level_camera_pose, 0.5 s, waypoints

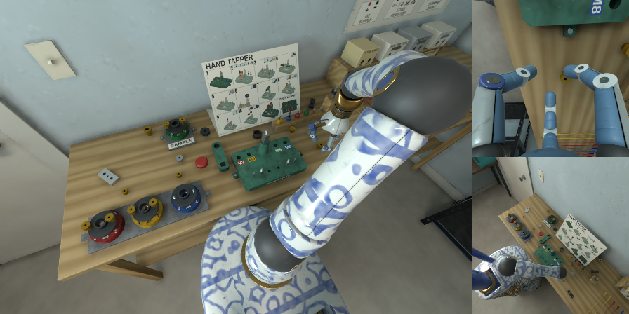R 328 580 471, 0 100 0, 19 0 98, 44, tips 0 -30 147, 26 15 147, -26 15 147. Base. Head -22 55. Camera 675, 0 82 57, 100 0 0
R582645368500600500519500598044t500500500i500500500m500500500 B500500500 E500500

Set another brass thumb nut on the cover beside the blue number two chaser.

R588651378500600501511499599044i499500500m500499500
